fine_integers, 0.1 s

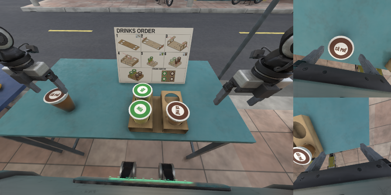R 338 -299 167, 0 -1 -100, 1 -100 1, 110. L 386 418 143, 0 0 -100, -1 -100 0, 110. Base. Head 2 52. Camera 115 3 460, 62 3 -79, 4 -100 0
33837,-29939,16687,31276,90,71,11000,38591,41818,14334,31399,-114,-20,10983,0,0,0,408,9078

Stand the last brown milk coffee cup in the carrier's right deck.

33840,-29946,16680,31273,92,66,11000,38673,42216,14334,31444,-98,4,10983,-4,3,3,407,9074
